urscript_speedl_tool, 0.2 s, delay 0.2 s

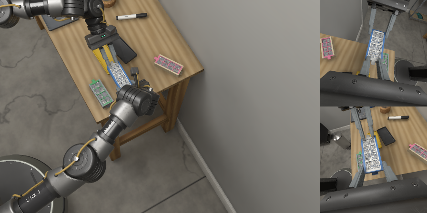R -33 1290 583, -33 74 58, 87 0 50, 49. L -89 1277 679, 35 73 -59, -86 -1 -51, 19. Camera 2282, 7 93 37, 100 -7 0

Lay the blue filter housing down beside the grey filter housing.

speedl(in_tool([-0.101, 0.034, 0.111, -0.05, -0.05, 0.06]), a=5) # right
rq_move(165) # right
speedl(in_tool([-0.049, -0.003, -0.108, 0.00, 0.00, 0.00]), a=5) # left
rq_move(200) # left
